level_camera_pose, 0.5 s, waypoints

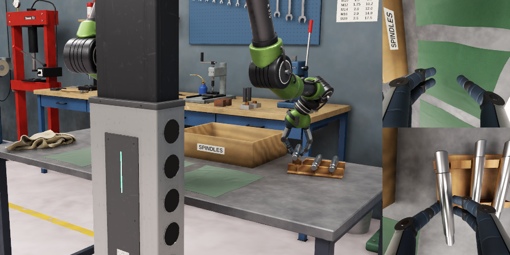R 384 381 1699, 2 100 2, 96 -1 -30, 17, tips 0 -17 144, 12 18 146, -12 18 146. L -140 344 1702, 23 93 30, -55 38 -74, 39, tips 0 29 146, 12 -28 146, -12 -28 146. Base. Camera 458, 0 17 99, 100 0 0
R596595675502600502596499470017t500500500i500500500m500500500 L465586675523593530445538426039t500500500i500500500m500500500 B500500500

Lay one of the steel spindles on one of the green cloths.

R572593650507599511600493501003t500527485i500476490m500476490 L465586675523593530445538426040
